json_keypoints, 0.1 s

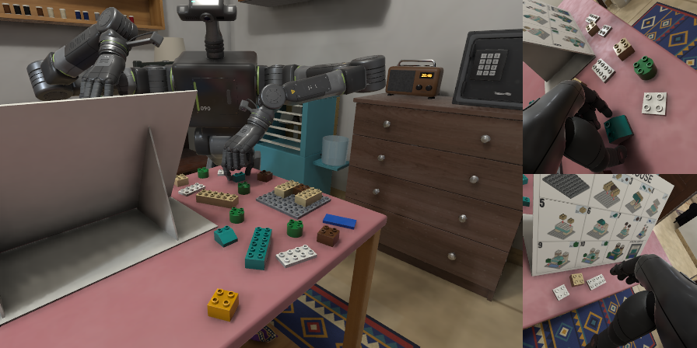R 528 -167 191, 0 0 -100, 100 0 0, 96, tips 15 -12 123, 21 106 124, 4 106 125, -13 107 122, -28 104 102. L 456 111 21, 0 0 -100, -66 75 0, 28, tips 15 -17 124, 15 -77 125, 6 -43 74, -10 -41 65, -21 -39 59. Base. Camera 1223 198 317, -93 -3 -36, -3 100 0
{"right": {"points": [528.1, -166.8, 311.4, 469.7, -166.7, 191.6, 585.7, -166.7, 191.2], "thumb": [15.0, -12.0, 123.1], "index": [21.1, 105.6, 124.2], "middle": [4.0, 106.3, 125.3], "ring": [-12.5, 106.7, 121.6], "little": [-28.1, 104.4, 102.2]}, "left": {"points": [455.4, 110.6, 140.6, 439.7, 129.0, 20.6, 471.7, 92.9, 20.5], "thumb": [14.6, -16.9, 124.4], "index": [14.8, -76.7, 125.5], "middle": [6.4, -43.5, 73.9], "ring": [-10.2, -40.9, 64.7], "little": [-21.4, -38.7, 59.0]}, "base": [0.0, 0.0, 0.000]}

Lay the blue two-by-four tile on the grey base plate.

{"right": {"points": [528.1, -167.0, 311.5, 469.6, -166.8, 191.8, 585.6, -166.9, 191.2]}, "left": {"points": [456.3, 109.8, 158.3, 440.6, 128.2, 38.3, 472.6, 92.2, 38.3], "thumb": [14.7, -17.0, 124.5], "middle": [6.4, -43.1, 73.5], "ring": [-10.3, -41.0, 64.8], "little": [-21.0, -38.6, 58.9]}, "base": [0.1, 0.0, -0.001]}
